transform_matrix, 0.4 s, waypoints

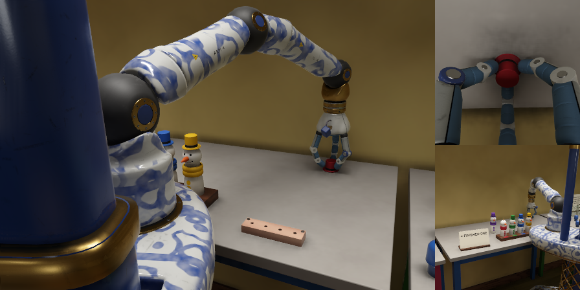R 519 -415 25, 0 -1 -100, 80 59 0, 29, tips 0 -22 147, 21 12 146, -19 11 147. Base. Camera -426 -204 392, 94 12 -31, 11 -99 -4
matrix: -0.594 0.804 -0.001 0.519 0.804 0.594 -0.007 -0.415 -0.005 -0.005 -1.000 0.025; gripper: 0.029; thumb: 0.000 -0.022 0.147; index: 0.021 0.012 0.146; middle: -0.019 0.011 0.147
base: 0.000 0.000 0.000

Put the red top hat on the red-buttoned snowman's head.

matrix: -0.594 0.804 -0.009 0.519 0.804 0.594 -0.007 -0.415 0.000 -0.012 -1.000 0.031; gripper: 0.012; thumb: 0.000 -0.015 0.145; index: 0.015 0.009 0.145; middle: -0.011 0.006 0.144
base: 0.000 -0.001 0.000
